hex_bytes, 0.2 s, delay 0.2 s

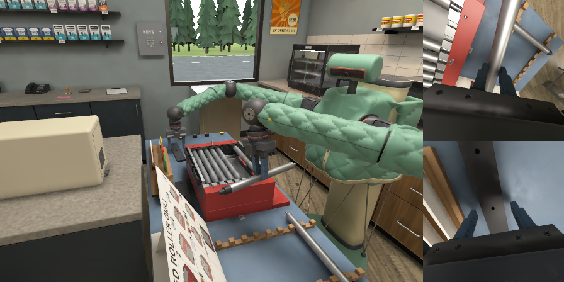R -206 580 1241, 0 100 -1, 94 0 34, 70. L 164 408 659, 12 97 -20, 51 -24 -83, 24. Base. Camera 613, 0 40 92, 100 0 0

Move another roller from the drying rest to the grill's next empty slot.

8048018018008008005DA81967578076C720AFAFFC800800800
